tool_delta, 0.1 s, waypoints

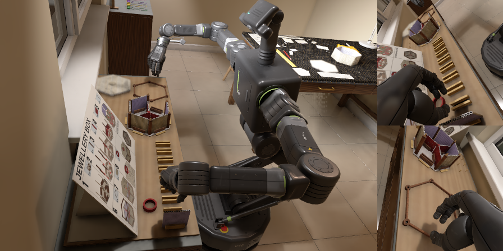R -66 689 1328, 0 100 0, -35 0 -94, 21, tips 15 29 124, 24 65 125, 6 65 125, -10 41 66, -21 39 60. L 62 651 512, -1 100 1, 26 1 -97, 17, tips 15 -31 124, 24 -63 125, 6 -63 125, -10 -40 66, -21 -39 60. Base. Camera 775, 9 61 79, 99 -14 0

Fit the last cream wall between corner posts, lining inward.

R500499501499500500501t500499500i500501500m500500500r500500499l500500500 L496527508499500510499t500500500i500501500m500500500r500500501l501500500 B500499500
